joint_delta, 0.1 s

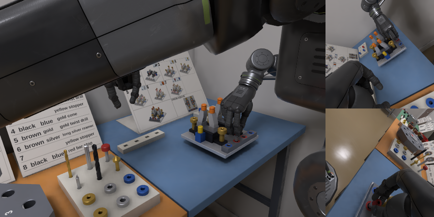R joints 29 34 -47 107 75 -77 -55, 333 -73 92, 2 3 -100, -22 98 2, 6, tips 15 36 125, 24 57 126, 6 57 126, -10 43 56, -22 42 51. L joints 32 67 -26 116 98 -77 -39, 360 264 251, 0 1 -100, -26 96 0, 14, tips 15 -26 124, 15 -67 126, 6 -43 74, -10 -40 66, -21 -39 59. Torso joints 396. Base. Camera -147 421 425, 84 -42 -36, -46 -89 -4

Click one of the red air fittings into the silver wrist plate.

R496499497494496505495494t501515495i498492497m499492496r500500500l500500500 Lt500501500i499501500m500500500r500500500l501501499 B500500500
